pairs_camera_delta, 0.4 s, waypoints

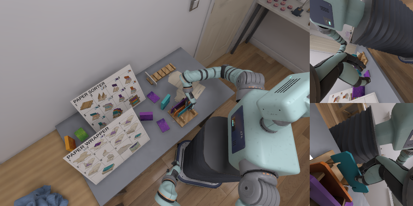R 212 29 1085, -29 70 65, 62 66 -43, 0, tips 13 33 105, 21 45 106, 5 46 105. L 84 334 857, -22 9 97, -72 66 -22, 26, tips 13 -20 104, 20 -58 106, 6 -59 105. Base. Camera 1107, 1 -45 -89

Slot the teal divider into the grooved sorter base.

R: position x=+1 y=+4 z=+8 rotation rx=+0.4 ry=+0.8 rz=+0.1 grip=-1 thumb thumb_x=+4 thumb_y=+21 thumb_z=-9 index index_x=-4 index_y=-12 index_z=-5 middle middle_x=-1 middle_y=-9 middle_z=-5 | L: position x=+0 y=+0 z=+0 grip=+1 thumb thumb_x=+0 thumb_y=+1 thumb_z=+0 middle middle_x=+0 middle_y=+0 middle_z=+0 | base forward=+0 left=+0 turn_left=+0.0
